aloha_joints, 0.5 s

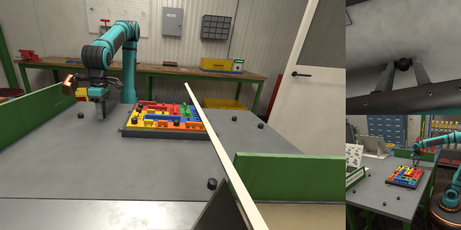R joints 23 -15 123 0 72 88, 450 -167 16, 0 0 -100, 93 -37 0, 37. Camera 1130 -166 303, -83 40 -39, 40 91 7
[0.403, -0.270, 2.150, -0.001, 1.257, 1.542, 0.33]

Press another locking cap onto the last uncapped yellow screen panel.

[0.404, -0.268, 2.153, -0.002, 1.253, 1.542, 0.00]
